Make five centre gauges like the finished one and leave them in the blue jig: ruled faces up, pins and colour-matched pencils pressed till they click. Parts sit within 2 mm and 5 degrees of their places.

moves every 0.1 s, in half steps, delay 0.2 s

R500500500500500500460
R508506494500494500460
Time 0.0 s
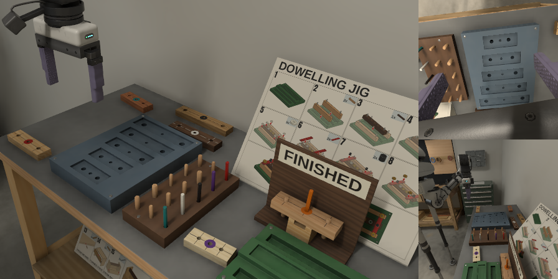C532 R443584420501600500416501554110e362554449

R521516487500486500460
R535528481500476500500e534496502
R546538475500468500460e555514515
R553544471500464500463e571528522
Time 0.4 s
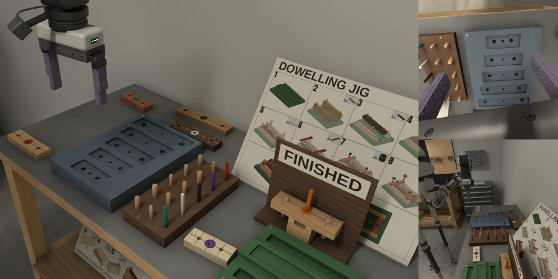C532 R447587418501600500411501545088e365553449

R556544468500464500500e571524516
R556544468501462499500e569522512
R555542470501462499500e564512504
R555544470500462500500e564514501
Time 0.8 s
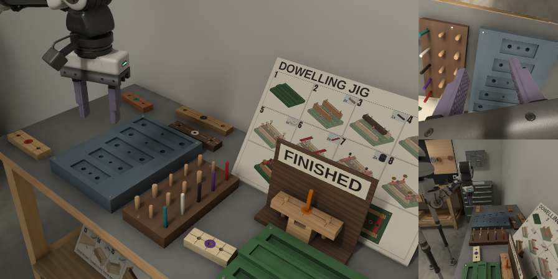C532 R458596411500600500402500520051e380558453

R555544470500462500500e566520501
R555544470499462499500e564518498
R555542470500464497500e565526497
R555542470501464499500e566528495
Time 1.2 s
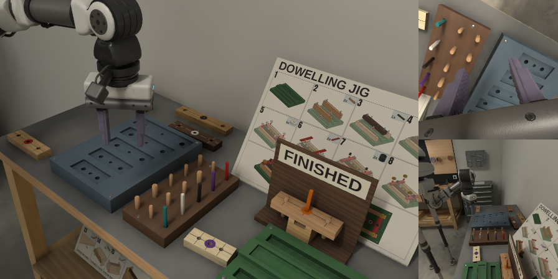C532 R470606405500600500400500492051e394561452

R555544470500462500500
R555544470500462500500
R555544470500462500500e556512482
R555542470499464499500e562534485
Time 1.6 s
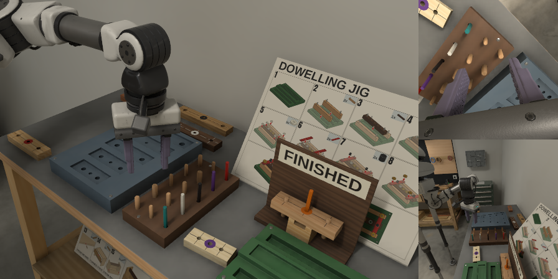C532 R481615399500600500406500466051e407565450

R555544470500464497500e561538484
R555544470501462499500
R553544468500462500500
R552542470500462500500
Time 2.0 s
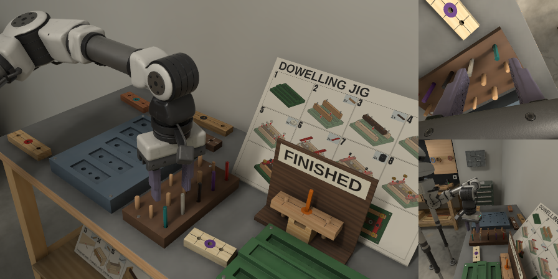C532 R493624393500600500419500442051e420570446

R548540474500464500500
R541532478501464499500
R531524483501466499500
R527526484499474499500
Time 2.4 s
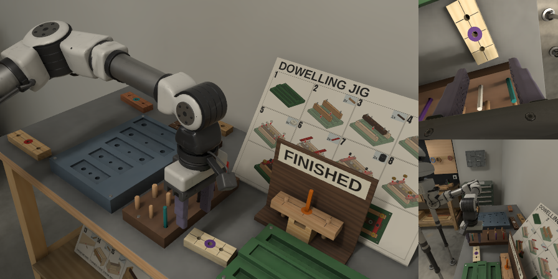C532 R503632387499600500437500422051e430573440

R530536484
R525534486500498500500
R514520491
hold
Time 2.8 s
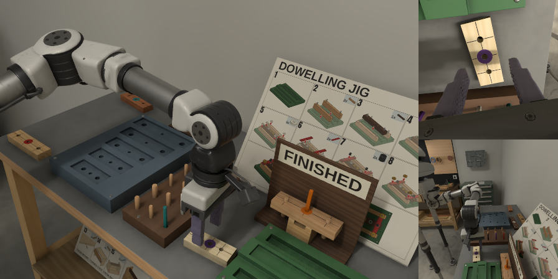C532 R509639384500600500447500415051e436576436

hold
hold
R500504500
R500516503
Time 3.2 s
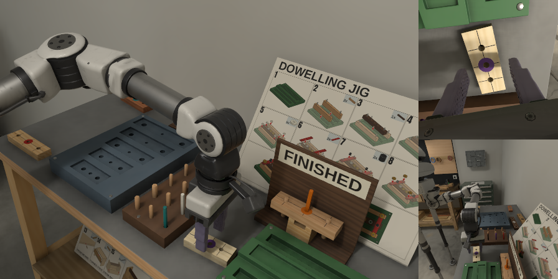C532 R509639384500600500447500415051e436576436

R501530504500498500500
R503532503
R501528501
R500516500
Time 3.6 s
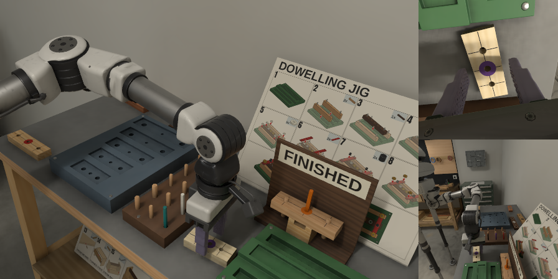C532 R510644384500600500447500415051e437578436

hold
hold
R500500500499500499460
R500500500499500499460
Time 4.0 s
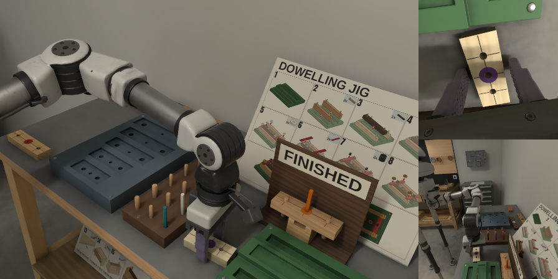C532 R510646384500600500447500415051e437579437

R500500500500500500460
R500498500500500500460
R500500500500500500490
R500500500500500500490
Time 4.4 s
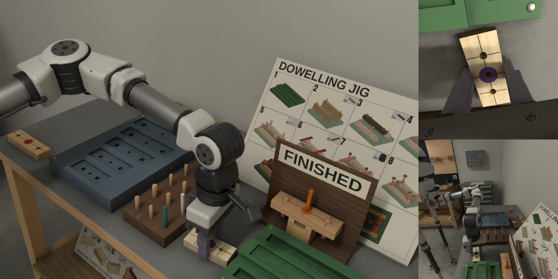C532 R510646384500600500447500415037e437580437

R500500500500500500490
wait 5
R500472500
R500442500
R499412501
R494402506
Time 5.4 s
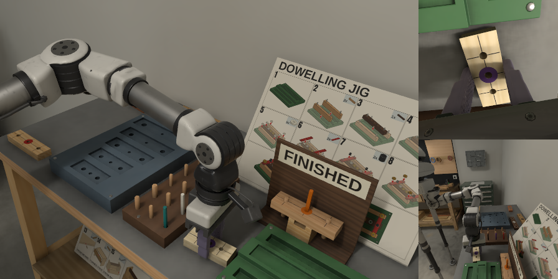C532 R510643384500600499447500415037e436577437

R476410519501502501500
R454432533
R430468549500504503500
R417496559497504503500
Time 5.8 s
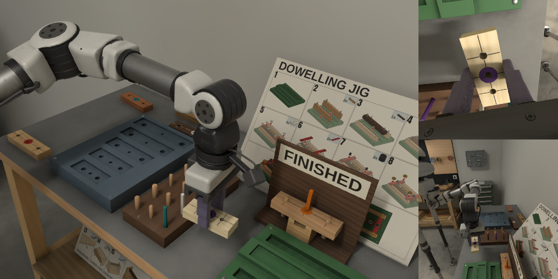C532 R506624386500600500446500416037e430568438

R410512563497506506500
R409516565497506506500
R407516563499504504500
R407516563499504504500
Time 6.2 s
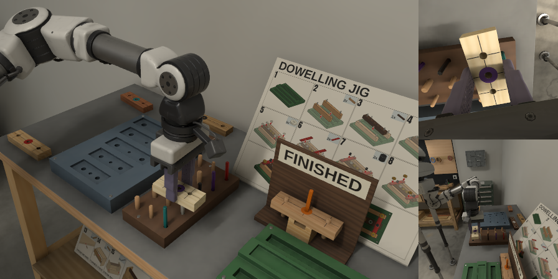C532 R489623399498600499444498417037e412568449

R409516562499506504500
R410516563499506504500
R409516565499504504500
R409514565497504506500
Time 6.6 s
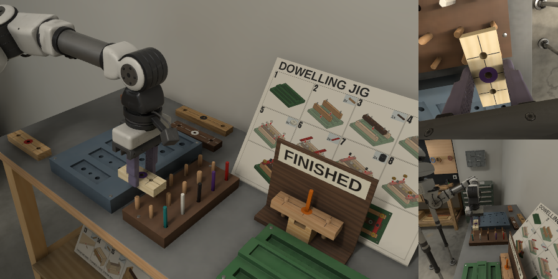C532 R470627412496600498441496420037e390571457

R412516562497506506500
R416518557497506506500
R431522547
R451524536
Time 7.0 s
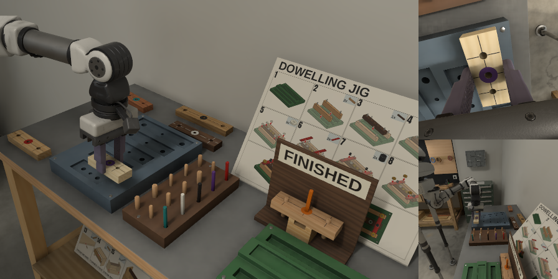C532 R451630425493600496438493422037e368575459

R475518517
R492510506
hold
hold
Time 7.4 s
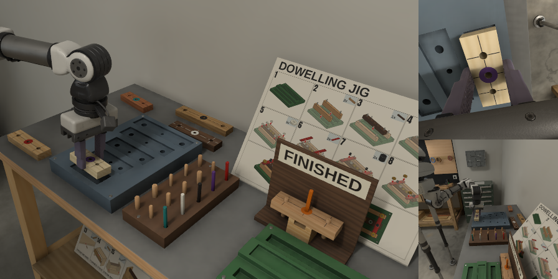C532 R442634431491600496437491422037e360578459

hold
R499506499
R499510499
R497512500
R500508500
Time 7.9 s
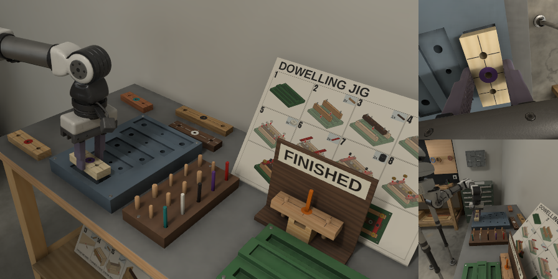C532 R442635431491600496437492422037e360579459

R503506500
R503502500500500497500
R503504500504500490500
R500508500508500483500
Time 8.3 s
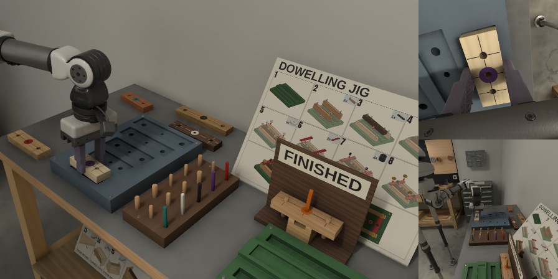C532 R442637431491600496437492422037e360579459

R500510500506500486500
R500510500501500493500
R500506500
hold
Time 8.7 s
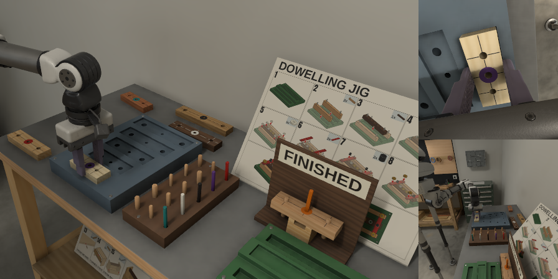C532 R442638431500600500437500422037e355581458

hold
R500502500500500500510
hold
hold
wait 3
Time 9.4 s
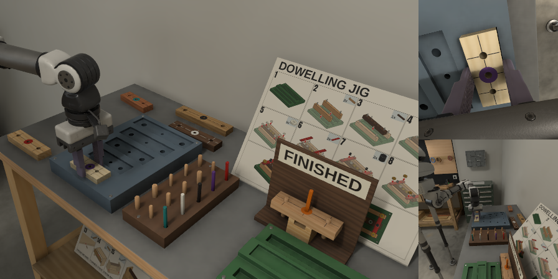C532 R442639431500600500437500422046e355581458

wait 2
R500486500
R500472500e497496500
R499464501
R500468500
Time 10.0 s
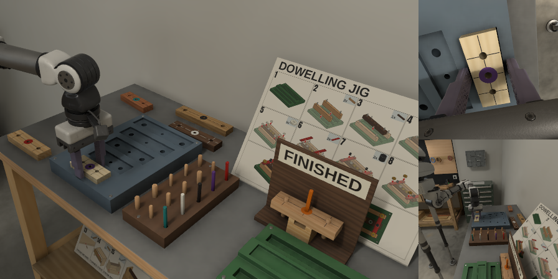C532 R442637431500600500437500422047e355581458

R500478500
R500488500
hold
hold
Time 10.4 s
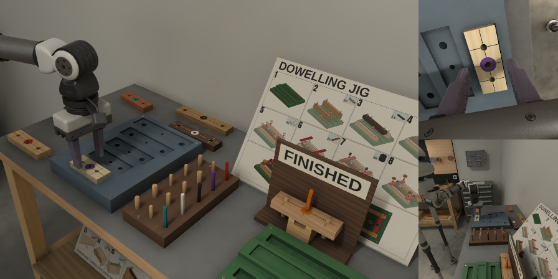C532 R442631431500600500437500422047e355579458

hold
B504499500
B516497500
B528494500
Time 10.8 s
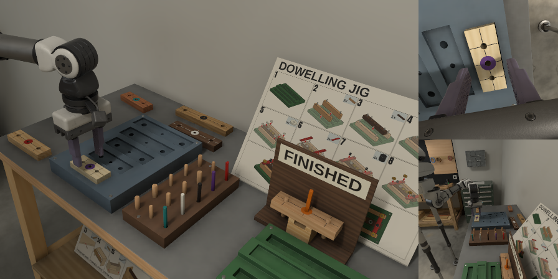C532 R442631431500600500437500422047e356579458

B534493500
B527495500
hold
hold
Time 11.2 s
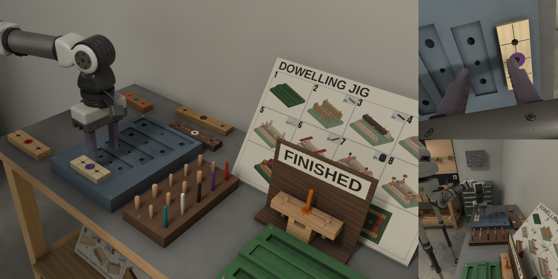C532 R451632440500600500437500422047e364579467

hold
hold
hold
hold
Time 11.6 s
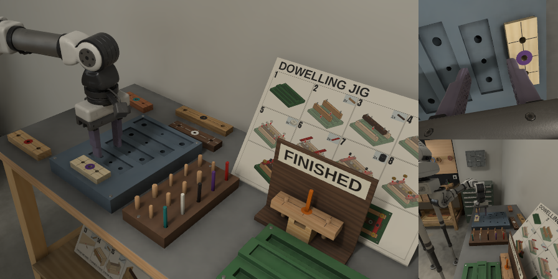C532 R450631440500600500437500422047e364579467

R500502525500500500505
R502504555500502500500
R502506581
R502506595500504500500
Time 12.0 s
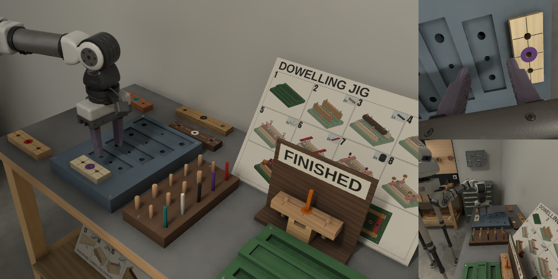C532 R451631446500600500437500422051e363580467

R504508605
R504508607500504500500
R504510607
R504508607500504500500
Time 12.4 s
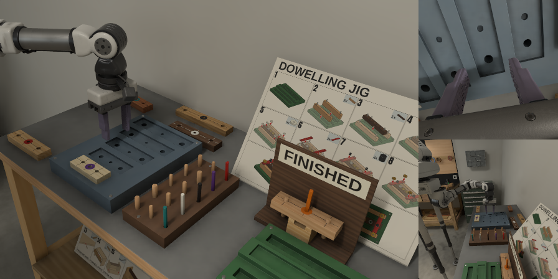C532 R451633467500600499435500424052e361583467

R504508607
R504508607503504500500
R505508606503504500500
R505508606
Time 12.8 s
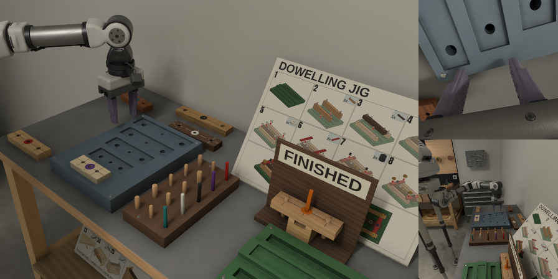C532 R452635489500600499433500426052e364585468

R505508606500504500500
R504510607
R504510605503504500500
R507510599503504500500
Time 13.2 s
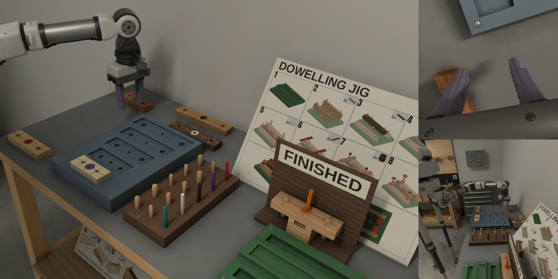C532 R452636512500600499431499427052e373587470

R505514581
R503518559
R503514534
R504508513
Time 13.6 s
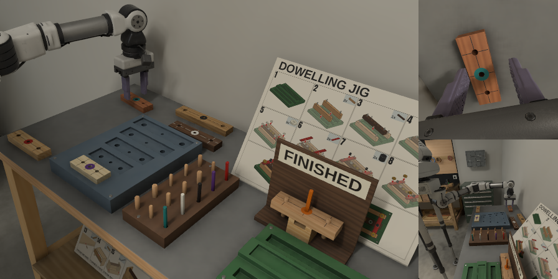C532 R453639529500600499430500428052e384589471

hold
hold
hold
hold
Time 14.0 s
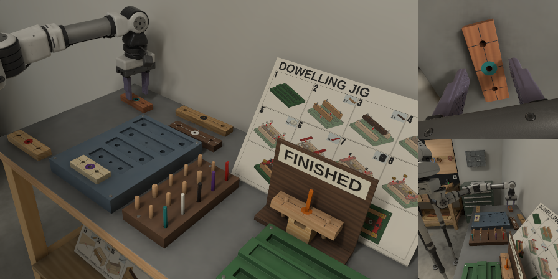C532 R453640531500600500430500428052e385590471

R497512503
R494526506
R496530504
R499524501
R499514499
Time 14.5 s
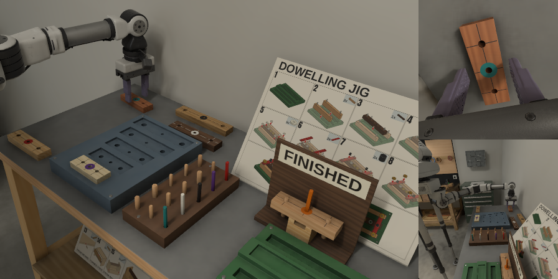C532 R452644531500600500430500428052e385591471

hold
R500500500
R501498501499500499460
R500498500499500499460
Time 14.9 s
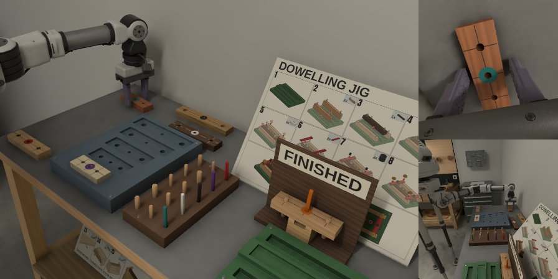C532 R452646531500600500430500428052e384592471

R500500500500500500460
hold
R500500500500500500461
hold
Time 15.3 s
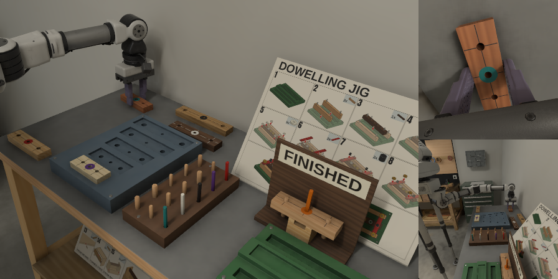C532 R452646531500600500430500428037e384592471

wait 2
R500474494
R500448486
R498438456500498503500
R496452424
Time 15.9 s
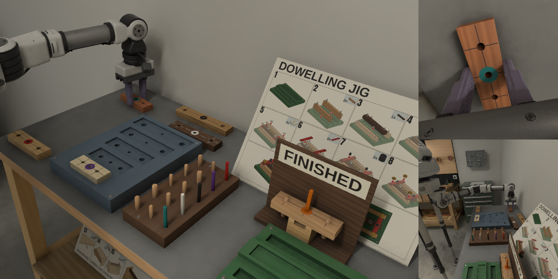C532 R452643531501600500430500428037e384590471

R496470401499498504500
R496484390497496503500
R497492385497496503500
R496494384497496503500e459500493
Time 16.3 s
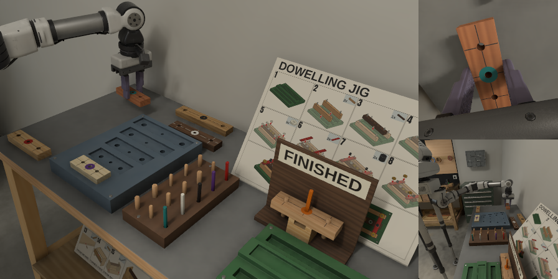C532 R452634514498600500431499427037e373585470

R496494384497496503500
R495494385497496503500
R496494384497498503500
R496494384496498504500
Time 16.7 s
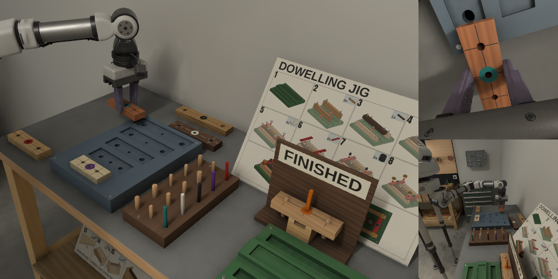C532 R451633490496600499434497425037e365584468

R497494385496496504500
R497494385497496503500
R496494387497496503500
R496496393497496503500
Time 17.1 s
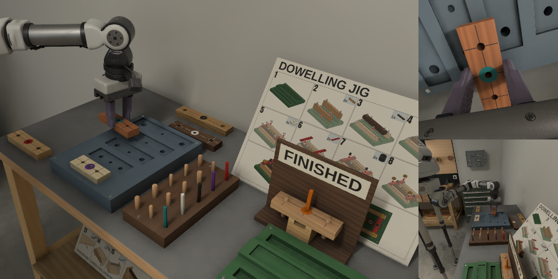C532 R450632467494600497435494424037e364581467

R498506411
R501514434
R501514462
R500508486
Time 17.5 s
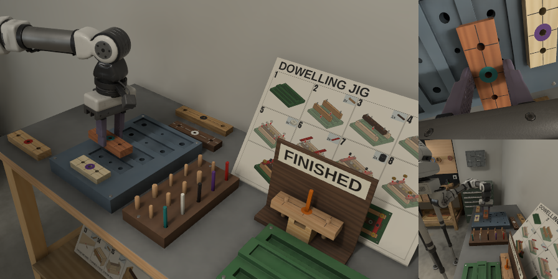C532 R450632446492600496437492423037e366579467

hold
hold
hold
R504508496
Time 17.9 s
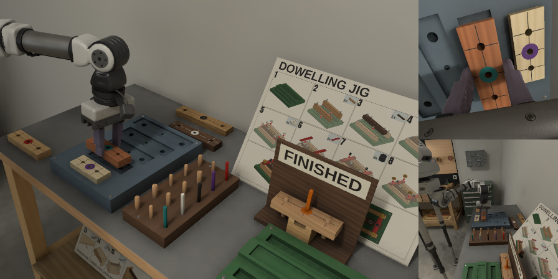C532 R450633443492600496437492423037e367579468

R508516494499498501500
R507516496
R503510500500500500500
R501504499
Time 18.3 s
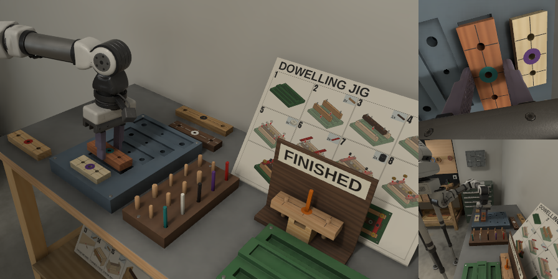C532 R451636442492600495438491422037e368580468

R503502500501500499500
R503506500506500491500
R500510500508500483500
R499510499506500486500
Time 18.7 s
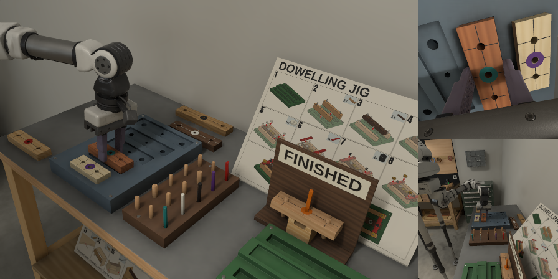C532 R451637442494600497437494422037e367581468

R499508499
hold
R500502500
hold
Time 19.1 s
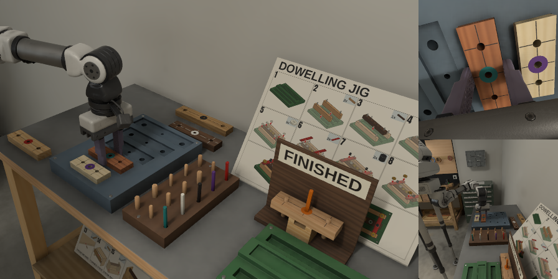C532 R451638442500600499437500422037e364582468

hold
R500502500501500501510
hold
hold
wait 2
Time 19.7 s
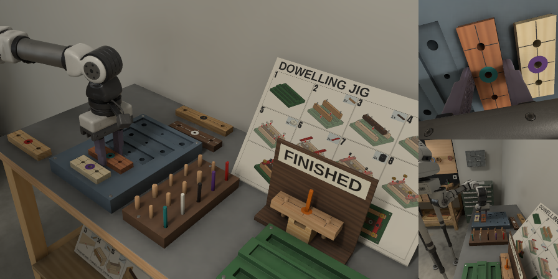C532 R451639442500600500437500422046e364582468

hold
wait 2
R492480503500500500505
R480462509
R456468519
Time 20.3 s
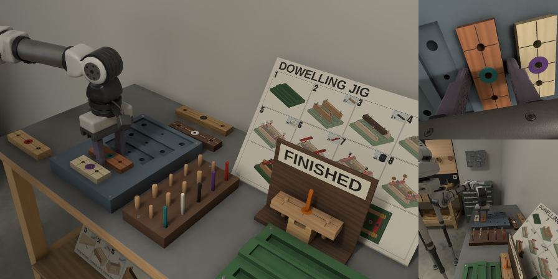C532 R451638442500600500437500422047e364582467

R432488529
R413504535
R404508538500498500500
R401508541
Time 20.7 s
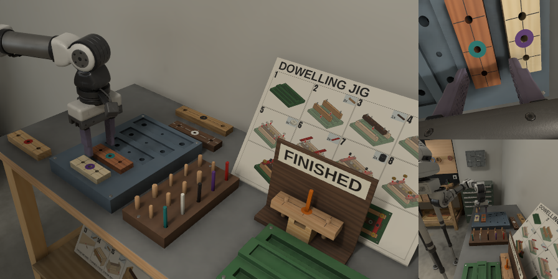C532 R440633447500600500437500422052e348582462

R400508542
R399510541
R400510539
R403510539
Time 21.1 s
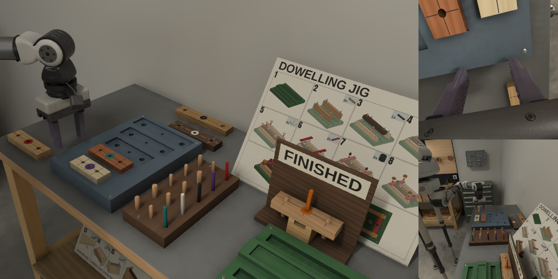C532 R419635455500600500438500422052e327588449

R410512538
R424516532
R444520523
R470516513
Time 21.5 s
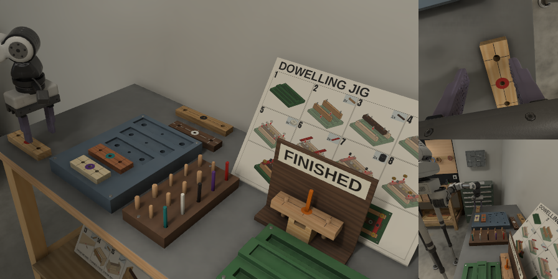C532 R399638463500600500438500422052e313593435

R490510504
hold
hold
hold
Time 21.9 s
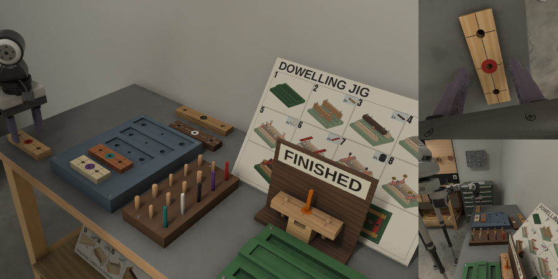C532 R393641466500600500438500422052e311595432

R499512501500498500500
R496526501e496522496
R497530500
R500524500
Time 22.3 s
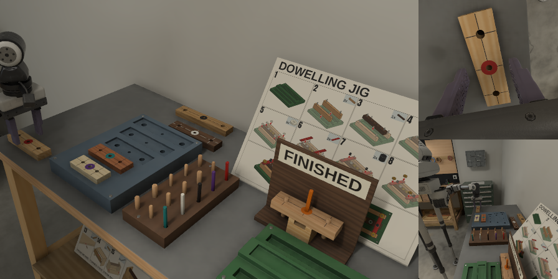C532 R393643466500600500438500421052e310597432

R500514500
hold
hold
R500500500500500500460
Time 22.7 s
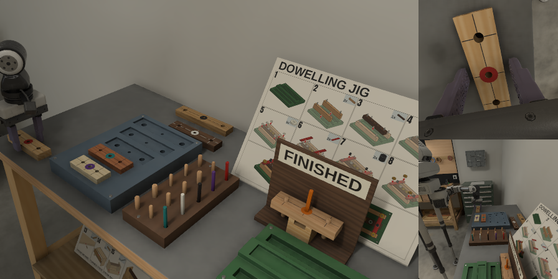C532 R393647466500600500438500421052e310599432

R500500500500500500460
R500500500500500500460
R500500500500500500460
R500500500500500500490
R500500500500500500490
